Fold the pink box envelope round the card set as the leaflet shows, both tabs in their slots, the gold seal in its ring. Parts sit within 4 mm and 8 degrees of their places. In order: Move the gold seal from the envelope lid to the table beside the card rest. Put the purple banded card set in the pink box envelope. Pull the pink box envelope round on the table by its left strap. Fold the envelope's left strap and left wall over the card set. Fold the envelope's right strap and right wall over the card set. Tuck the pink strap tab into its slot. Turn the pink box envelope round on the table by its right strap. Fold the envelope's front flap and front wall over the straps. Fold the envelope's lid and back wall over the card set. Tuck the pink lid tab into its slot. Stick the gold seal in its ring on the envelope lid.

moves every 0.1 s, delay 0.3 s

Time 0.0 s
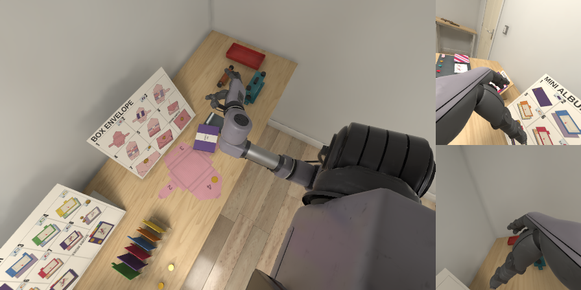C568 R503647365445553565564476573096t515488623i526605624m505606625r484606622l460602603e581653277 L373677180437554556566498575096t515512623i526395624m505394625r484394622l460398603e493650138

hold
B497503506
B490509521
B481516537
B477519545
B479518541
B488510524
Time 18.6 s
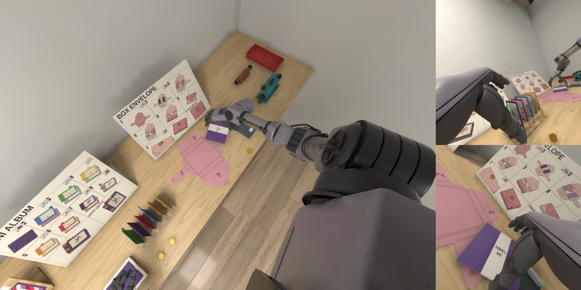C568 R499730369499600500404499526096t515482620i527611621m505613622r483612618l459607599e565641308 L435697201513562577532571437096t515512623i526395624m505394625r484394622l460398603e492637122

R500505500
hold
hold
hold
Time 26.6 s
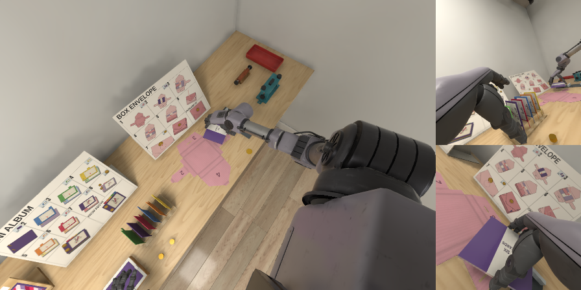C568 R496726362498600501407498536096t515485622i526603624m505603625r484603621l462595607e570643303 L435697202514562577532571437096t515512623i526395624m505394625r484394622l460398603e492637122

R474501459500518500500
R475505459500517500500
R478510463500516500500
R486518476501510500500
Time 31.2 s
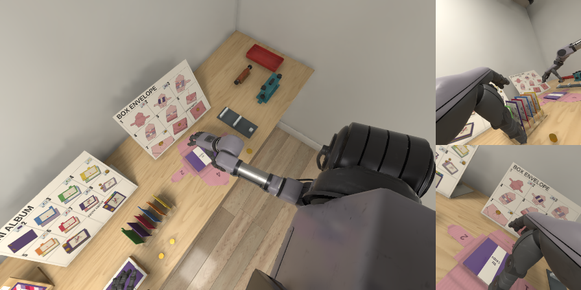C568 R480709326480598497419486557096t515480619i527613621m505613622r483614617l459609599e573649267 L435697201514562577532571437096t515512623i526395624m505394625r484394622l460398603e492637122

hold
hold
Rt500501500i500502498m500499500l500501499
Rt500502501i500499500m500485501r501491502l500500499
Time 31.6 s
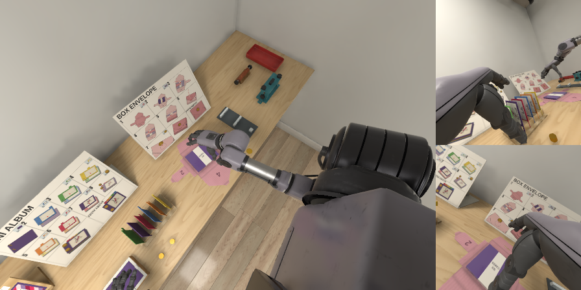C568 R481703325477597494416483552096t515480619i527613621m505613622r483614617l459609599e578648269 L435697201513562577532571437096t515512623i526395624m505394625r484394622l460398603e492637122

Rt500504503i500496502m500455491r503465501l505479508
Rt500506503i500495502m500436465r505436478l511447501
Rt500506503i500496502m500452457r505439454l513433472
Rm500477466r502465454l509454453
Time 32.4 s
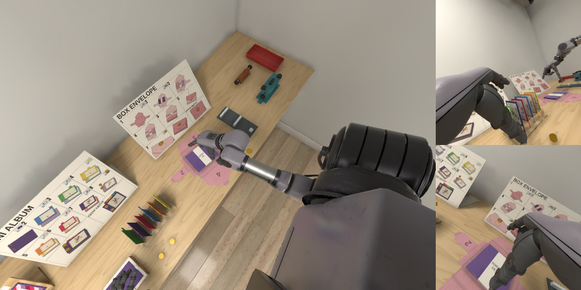C568 R481703325476597494416483552072t515487623i526604625m505545579r489540574l473537569e578648269 L435697201513562577532571437096t515512623i526395624m505394625r484394622l460398603e492637122

R507509509498504500500t499507501i499493500
R512514515496506499500t499510501i499491500
R514518519495507499500t500511500i500493499
R515520521495508499500t500510499i499493497
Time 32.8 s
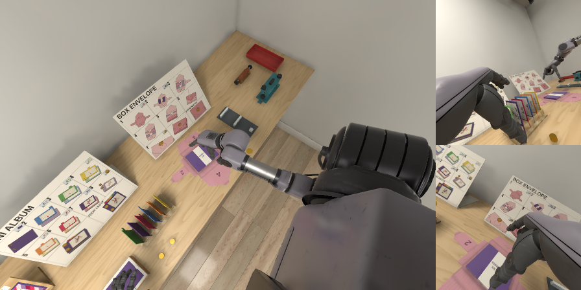C568 R481703325476597494417483553069t515488623i526602626m505544574r489540567l473537560e578648270 L435697201513562577532571437096t515512623i526395624m505394625r484394622l460398603e492637122

R516521521495509499500t500510494i499492493
R516520521495509498500t500510490i499493492
R515519521495508498500t500505493i500496493
R515520521495508498500t500504493i500496493
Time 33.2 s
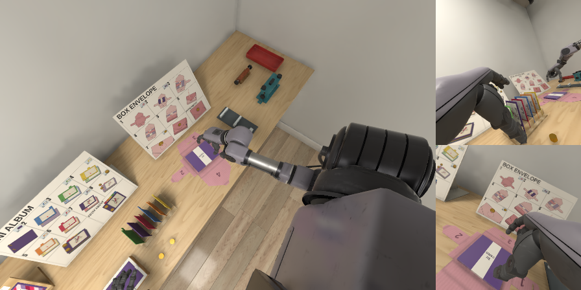C568 R487711333477597489423489563048t515503624i524589624m505544574r489540567l473538559e580647276 L435697201513562577532571437096t515512623i526395624m505394625r484394622l460398603e492637122

R516521521495509499500t500503500i500497499r500500499
R516520521495509499500t501512498i499489498m500500498r500500497l500500498
R515520521495508498500t500501498i500499499m500500501r500499500l500500501
R514522519495507498500t500505498i499494497m500500499r500500499l500500499
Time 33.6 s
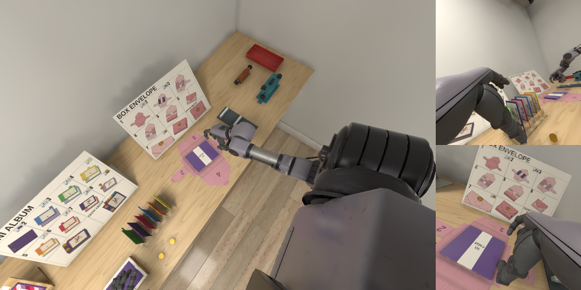C568 R494720342478596484431496572035t515512614i524581614m505544574r489540567l473538559e580646283 L435697201513562577532571437096t515512623i526395624m505394625r484394622l460398603e492637122

R511525515496506499500t500509498i499491497m500500497r500500497l500500498
R508526510498505499500t500498500i500502500m500500501r500500501l500500501
R503522505t500494499i501507500m500500502l500500501
R501515501t500491499l500500502
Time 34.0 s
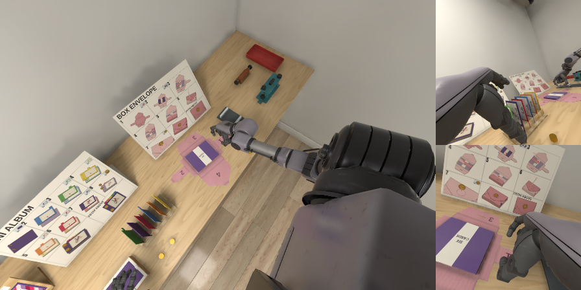C568 R500729350477595479440503580026t515518612i523574613m505544573r489540565l473538559e578646290 L435697201513562577532571437096t515512623i526395624m505394625r484394622l460398603e492637122

R500507499
hold
hold
hold
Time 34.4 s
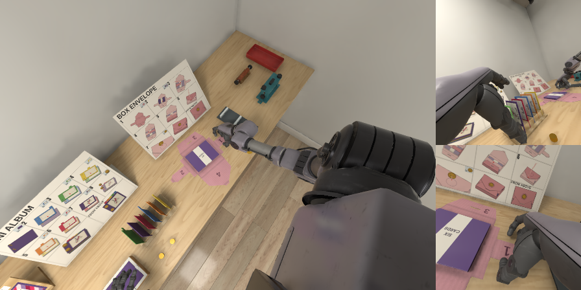C568 R501737352477595479442504582032t515514611i524579612m505544574r489540566l473537559e572647291 L435697201513562577532571437096t515512623i526395624m505394625r484394622l460398603e492637122

R500506500
R500511500
R499512500
R500510500
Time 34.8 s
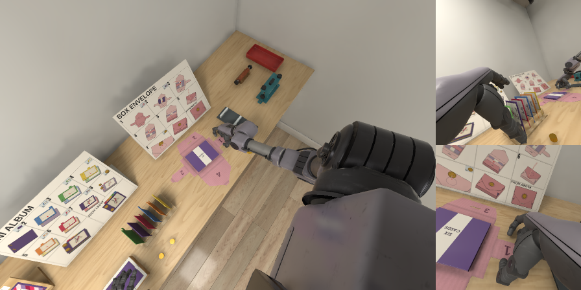C568 R501737352477595479442504582033t515513611i524579612m505544574r489540566l473537560e572647291 L435697201513562577532571437096t515512623i526395624m505394625r484394622l460398603e492637122

R500506501
Rt500502498i500500498
Rt499506498i500496498
Rt499509498i499493499
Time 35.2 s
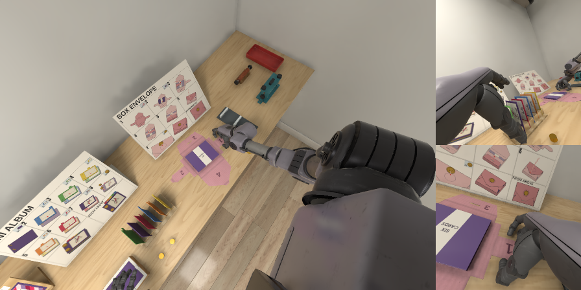C568 R501741353477595479442504582033t516513611i524578611m505544574r489540566l473537560e568647292 L435697201513562577532571437096t515512623i526395624m505394625r484394622l460398603e492637122

Rt499505499i499495500
Rt500504500i500495500
Rt500501500i500500501
R502502498t500502500i500497500m500500499r500500499l500500499
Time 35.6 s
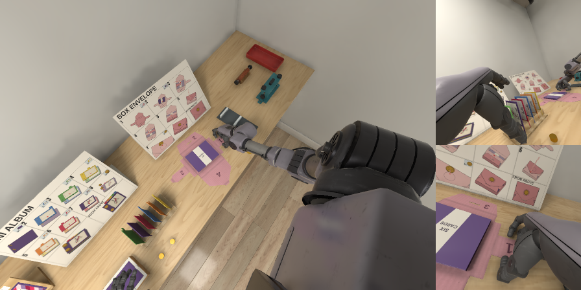C568 R501742353477595479442504582024t516519608i523573609m505544574r489540566l473537560e568648292 L435697201513562577532571437096t515512623i526395624m505394625r484394622l460398603e492637122

Rt500505499i500495498m500500497r500500497l500500497
Rt500506499i499493498
Rm500500497r500500497l500500497
Rt500507499m500500497r500500497l500500498
Rm500500497r500500497l500500498
Rm500500497r500500497l500500498
R502502498499499500500
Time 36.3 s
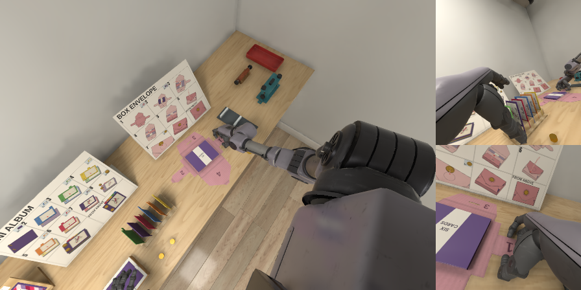C568 R501742353477595479442504582023t516520608i523572609m505544571r489540563l473538557e568648292 L435697201513562577532571437096t515512623i526395624m505394625r484394622l460398603e492637122

R501501495499496500500m500500497r500501497l500501498
R501500493500492499500
R501500491500488499500i499492498m500500497r500501498l500501498
R501500490500486500500t501506499i500493498m500500497r500501498
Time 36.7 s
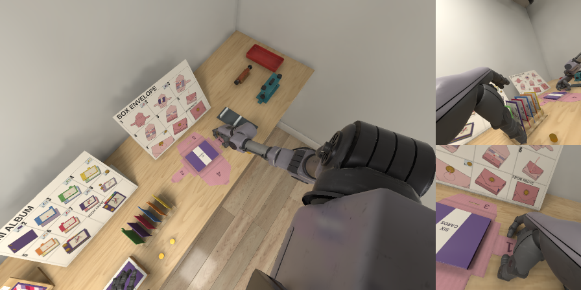C568 R501742353477595479442504581023t516520608i523572609m505544568r489540560l473538554e568647292 L435697201513562577532571437096t515512623i526395624m505394625r484394622l460398603e492637122

R500500489500486500500t501505498i500494498m500501498r500501499l500501499
R498500488499485500500t501503499i500496499r500501500
R497500487499485500500t500503499m500500502r500500501l500501501
R497500488500486500500i500497499r500500502
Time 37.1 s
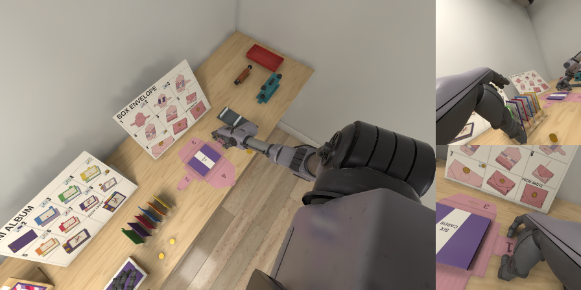C568 R501741350481595476430504572023t515520609i523572610m505544564r488541557l473539552e569647294 L435697201513562577532571437096t515512623i526395624m505394625r484394622l460398603e492637122

R497500486500486500500m500500502l500500501
R497500486500486500500m500500502r500500502l500499501
R497500488499488500500
R498500491499491500500
